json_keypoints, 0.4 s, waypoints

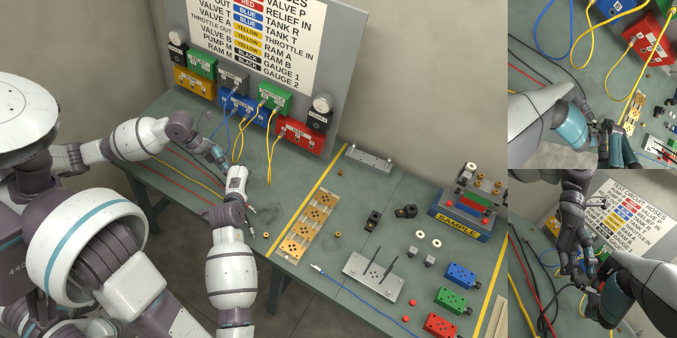R 581 -202 926, 58 3 -82, 73 42 53, 2, tips 25 42 133, 27 72 136, 9 56 78. L 573 -157 935, -21 -93 -30, -48 -17 86, 16, tips 22 -32 153, 23 -83 155, 9 -54 93. Base. Camera -68 -651 2067, 50 32 -80, 56 -83 2
{"right": {"points": [512.0, -205.8, 1023.7, 573.4, -206.6, 920.1, 589.3, -197.4, 931.6], "thumb": [24.8, 42.0, 133.5], "index": [27.3, 72.0, 135.7], "middle": [8.5, 56.1, 78.2]}, "left": {"points": [598.6, -45.6, 970.9, 564.6, -160.3, 950.5, 582.0, -154.3, 919.5], "thumb": [21.7, -32.4, 153.3], "index": [22.8, -83.3, 154.7], "middle": [8.6, -54.4, 92.6]}, "base": [0.0, 0.0, 0.000]}

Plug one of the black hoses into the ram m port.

{"right": {"points": [512.1, -205.8, 1023.6, 574.1, -206.3, 920.4, 588.8, -197.7, 931.2], "thumb": [25.7, 47.1, 131.5], "index": [28.2, 66.9, 132.7], "middle": [8.5, 56.1, 78.1]}, "left": {"points": [609.8, -49.4, 950.5, 567.6, -162.8, 942.5, 587.9, -162.7, 913.2], "thumb": [21.6, -31.7, 153.4], "index": [22.7, -83.0, 154.7], "middle": [8.6, -54.5, 92.2]}, "base": [0.0, -0.2, 0.000]}
